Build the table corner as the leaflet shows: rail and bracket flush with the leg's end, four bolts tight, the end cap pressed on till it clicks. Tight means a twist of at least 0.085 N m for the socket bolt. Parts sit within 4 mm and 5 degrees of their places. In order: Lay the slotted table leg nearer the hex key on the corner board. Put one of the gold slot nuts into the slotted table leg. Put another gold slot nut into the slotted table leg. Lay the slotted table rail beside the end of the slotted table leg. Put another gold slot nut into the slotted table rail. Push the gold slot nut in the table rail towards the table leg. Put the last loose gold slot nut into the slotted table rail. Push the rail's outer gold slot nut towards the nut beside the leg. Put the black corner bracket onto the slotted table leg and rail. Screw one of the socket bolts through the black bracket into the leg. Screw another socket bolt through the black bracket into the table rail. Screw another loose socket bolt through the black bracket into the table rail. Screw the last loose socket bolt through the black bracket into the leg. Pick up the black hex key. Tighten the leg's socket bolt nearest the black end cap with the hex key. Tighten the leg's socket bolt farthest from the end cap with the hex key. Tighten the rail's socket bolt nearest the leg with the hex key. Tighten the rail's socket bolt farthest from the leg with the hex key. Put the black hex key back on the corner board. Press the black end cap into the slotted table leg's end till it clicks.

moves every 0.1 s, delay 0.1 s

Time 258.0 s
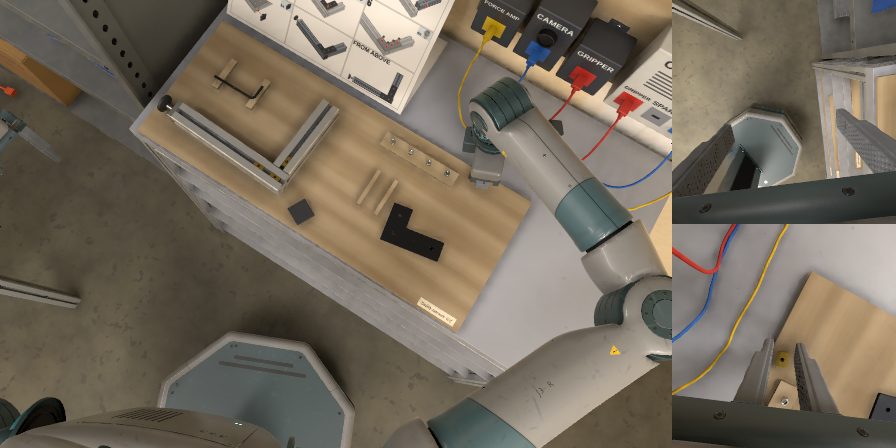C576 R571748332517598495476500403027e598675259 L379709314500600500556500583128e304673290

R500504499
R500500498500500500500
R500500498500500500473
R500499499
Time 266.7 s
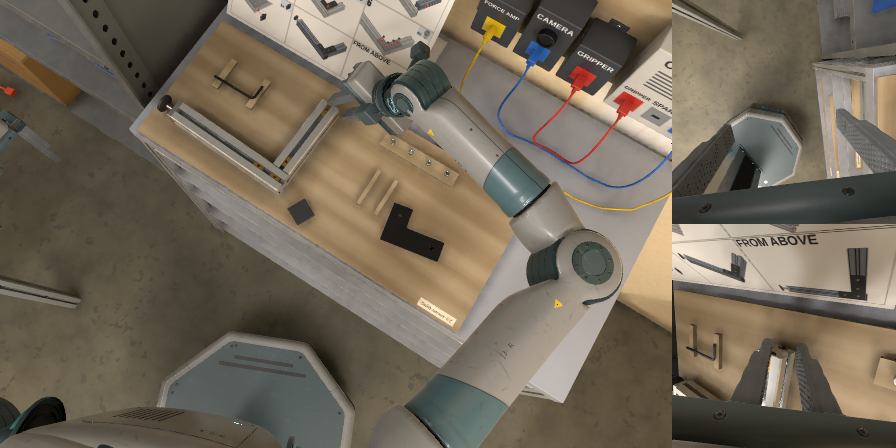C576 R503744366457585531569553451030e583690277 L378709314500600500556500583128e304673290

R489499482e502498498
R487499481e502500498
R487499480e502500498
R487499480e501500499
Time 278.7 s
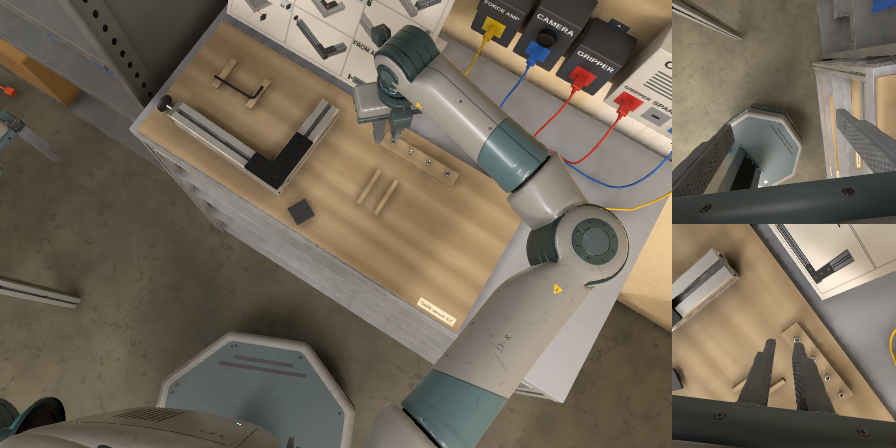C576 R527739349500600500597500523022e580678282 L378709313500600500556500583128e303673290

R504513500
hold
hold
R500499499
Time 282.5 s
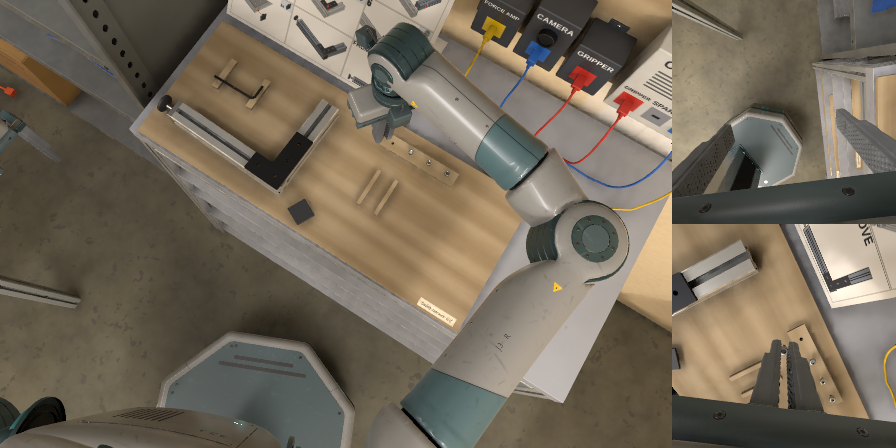C576 R517733346500600500591500542009e576673285 L378709313500600500556500583128e304673290

R442497477500475500500
R441499477500476500500
R441499477499476500500
R441499477499476501500
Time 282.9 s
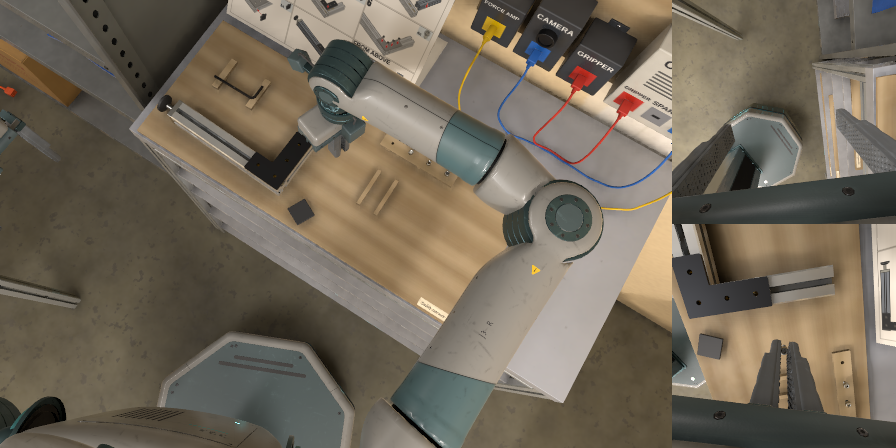C576 R497733339501600500575499566009e567673292 L378709314500600500556500583128e304673291

R442499477499475501500
R446500479500477501500
R453502481500480500500
R467506486500486500500
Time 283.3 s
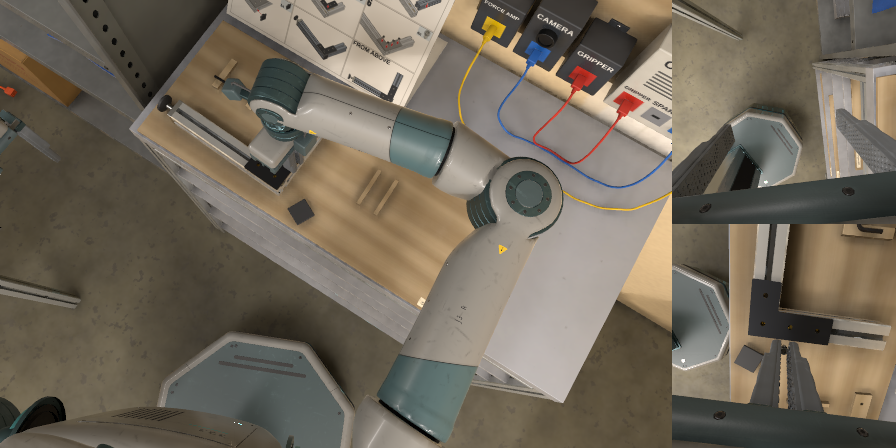C576 R478733332500600500554500584009e556673299 L378709314500600500556500583128e304673291

R481509491500491501500
R493508496
hold
R500501499
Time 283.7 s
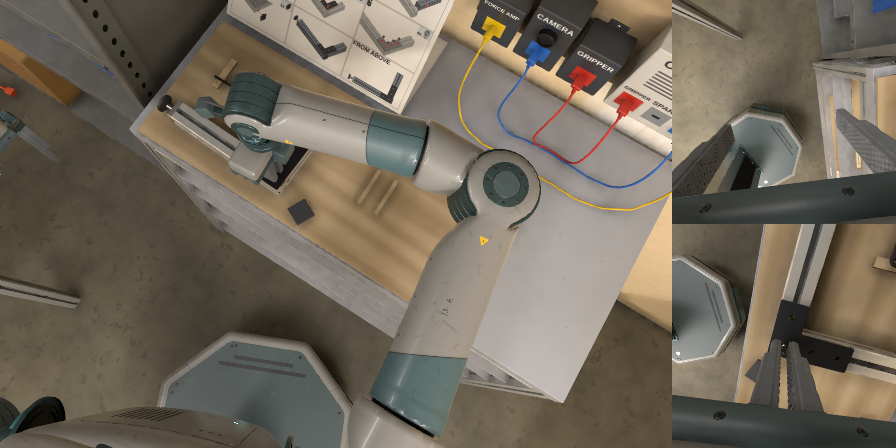C576 R473736330500600500547500588009e553675301 L378709314500600500556500583128e304673291

hold
hold
R500501499
R501503499
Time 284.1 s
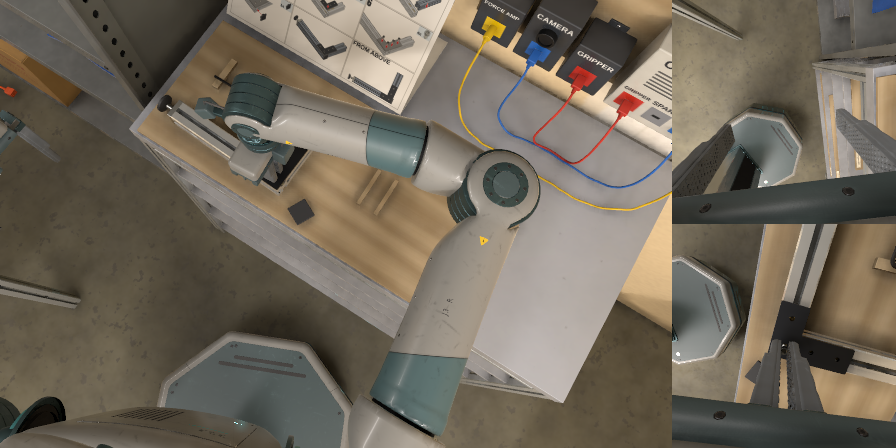C576 R473736330500600500548500588009e552675301 L378709313500600500556500583128e304673291

R501505499
R501506499
R500505499
R500505499
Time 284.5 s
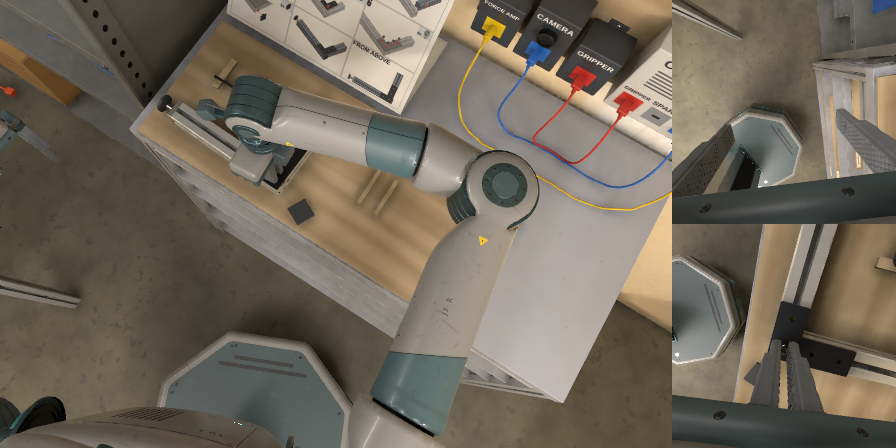C576 R473738330500600500548500588009e553676301 L378709314500600500556500583128e304673291

hold
hold
hold
R501499499500524500500
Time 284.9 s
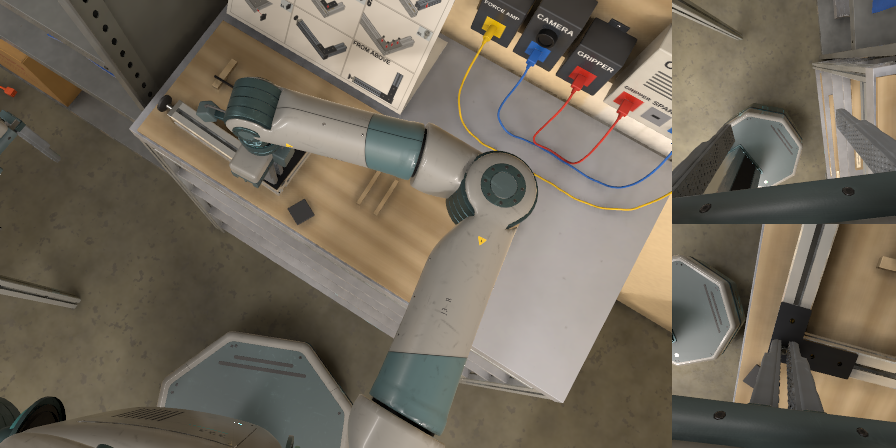C576 R473739330500600500548500588009e552677301 L378709313500600500556500583128e304673291

R501499499500548499500e498498501
R501499499500566500500
R501499498500570500500
R501500498500571500500
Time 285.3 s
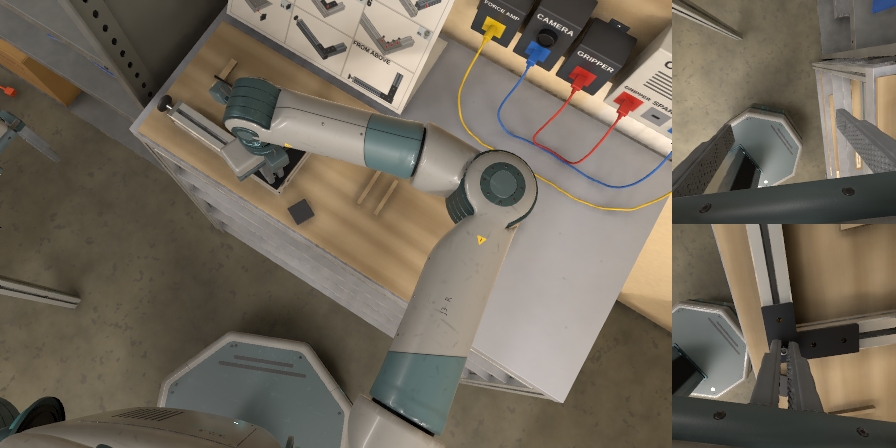C576 R473739330500600500591500542009e552676301 L378709313500600500556500583128e304673291

R501500498500571500500e500499500
R500500499500572500500
R500499499500572500500
R500499499500572500500
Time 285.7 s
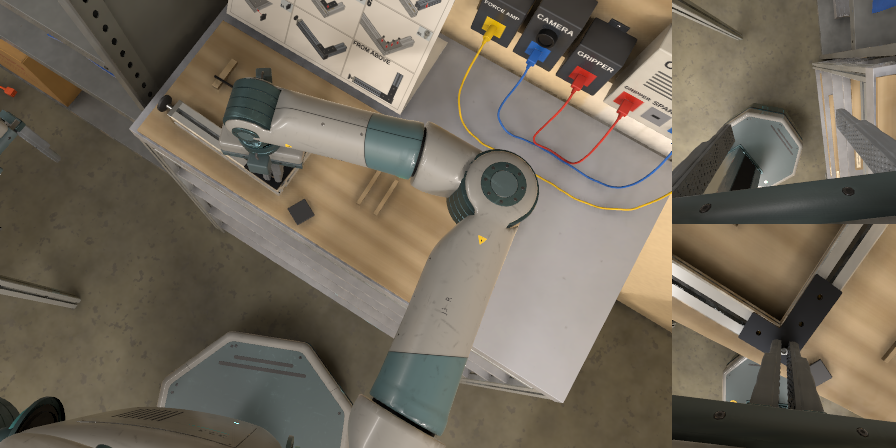C576 R473739330500600500592500460009e552676301 L378709313500600500556500583128e304673290

R501499499500572501500
R501499499500572501500e502499499
R501499498500572501500
R501499498500571500500
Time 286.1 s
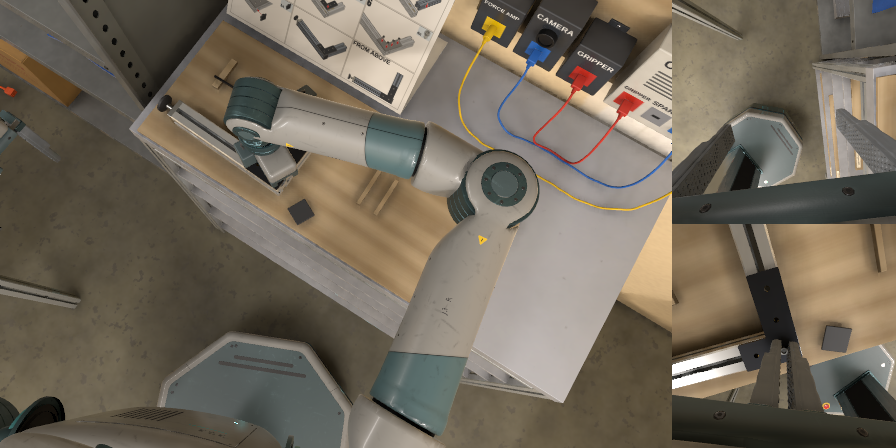C576 R473739330500600500531500405009e553675301 L378709313500600500556500583128e304673290

R500499498500571500500
R500499499500571500500
R500499499500572500500e500497500
R501499499500572500500
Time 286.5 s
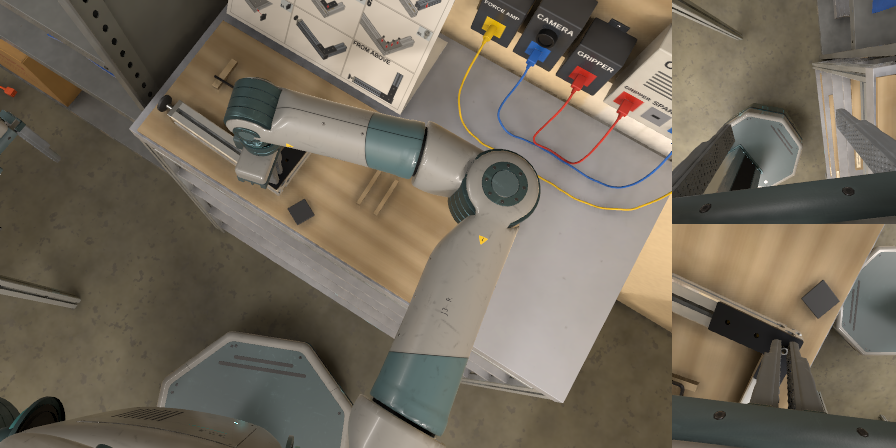C576 R473739330500600500459500409009e553675301 L378709314500600500556500583128e304673290

R501499499500572500500
R501499499500572500500
R501500499500572500500
R501500499500572500500
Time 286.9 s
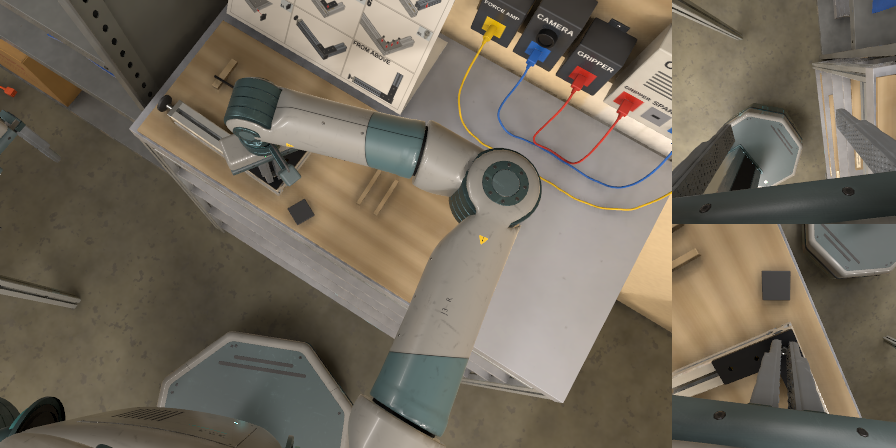C576 R473739330500600500402500481009e553674301 L378709313500600500556500583128e304673291

R501499499500572499500
R501499499500572499500e498497501
R501499499500572499500
R501499499501572500500
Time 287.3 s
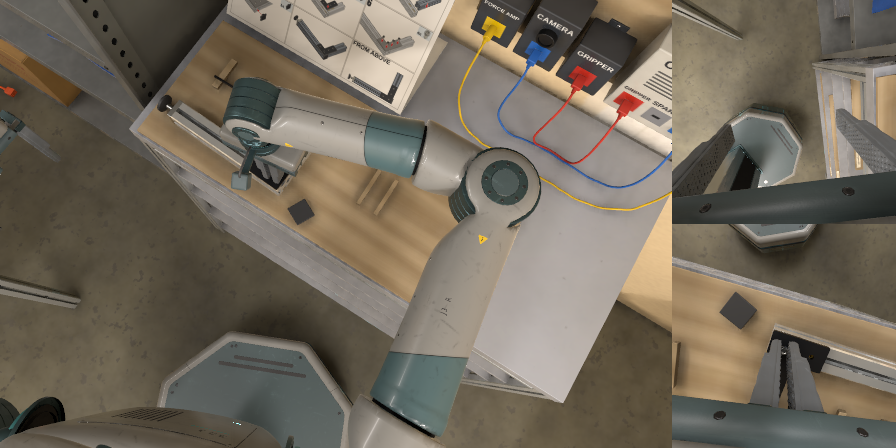C576 R473739330500600500421500562009e552673301 L378709314500600500556500583128e304673290

R501500499501572500500
R501499499500571500500e499496500
R501499499500555500500
R501499499500532500500
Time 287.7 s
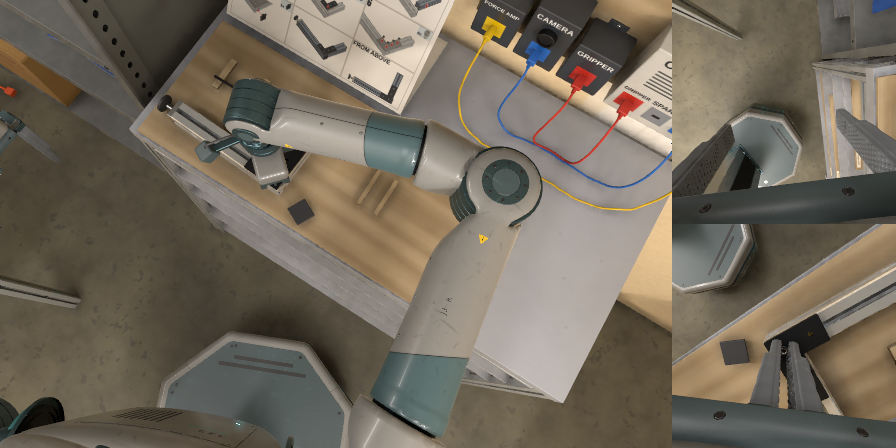C576 R473739330500600500490500600009e552672301 L378709313500600500556500583128e304673291

hold
hold
hold
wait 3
R502500499
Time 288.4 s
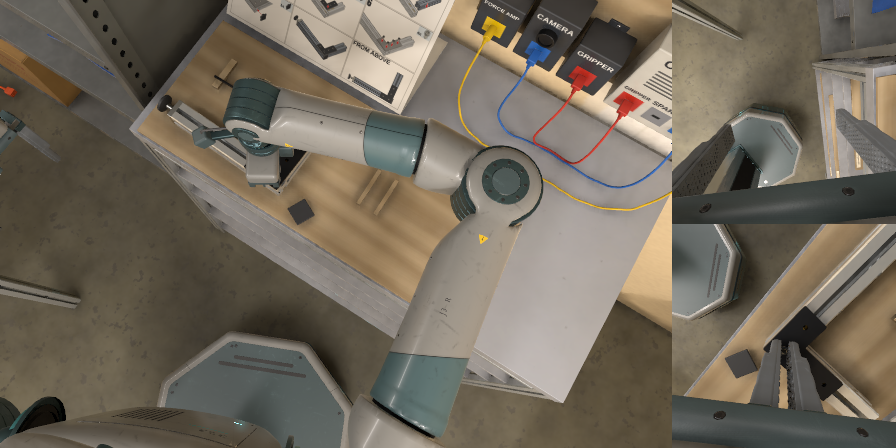C576 R473739330500600500501500600009e552672301 L378709313500600500556500583128e304673291

hold
hold
hold
R501499499500500500514
R501499499500500500507
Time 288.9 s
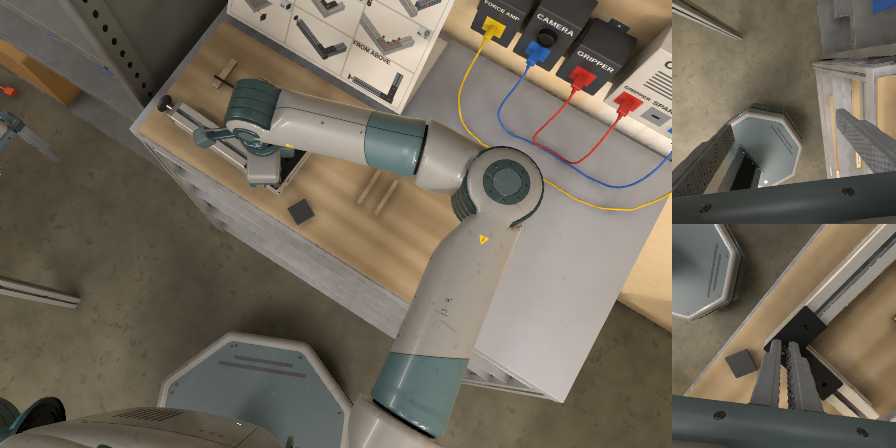C576 R473739330500600500501500600009e553672300 L378709313500600500556500583128e304674291

hold
hold
R500499499500493500500
R500499499500472500500
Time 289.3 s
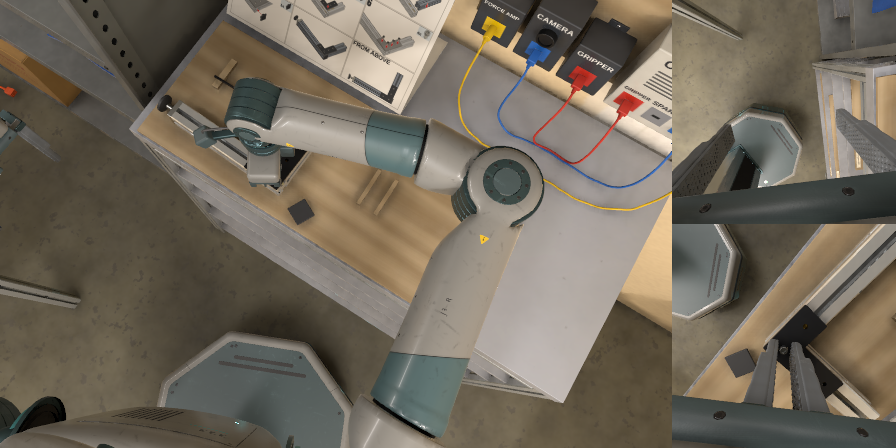C576 R473739330500600500501500600016e553672300 L378709314500600500556500583128e304674291

R501499499500450500500
R501499499500435500500
R501499499500430500500
R501499499500429500500
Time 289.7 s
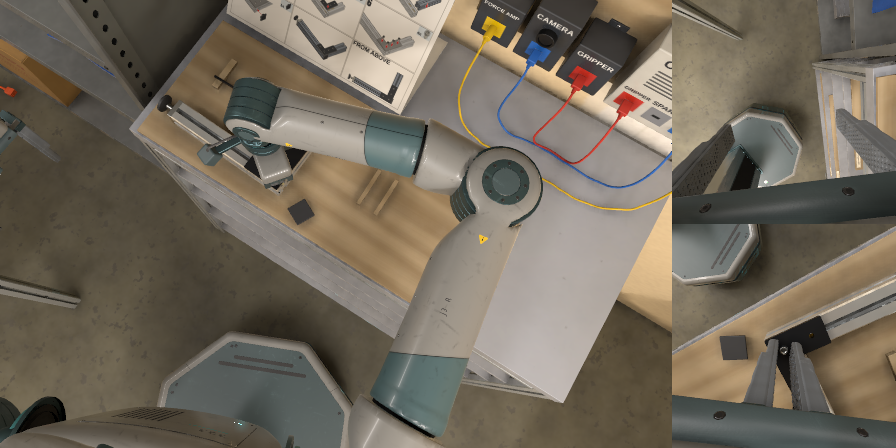C576 R473739330500600500447501585016e552673301 L378709314500600500556500583128e304674291

R501499499500428500500
R501500499500428501500e500501500
R500500498500428501500
R501500498500428501500
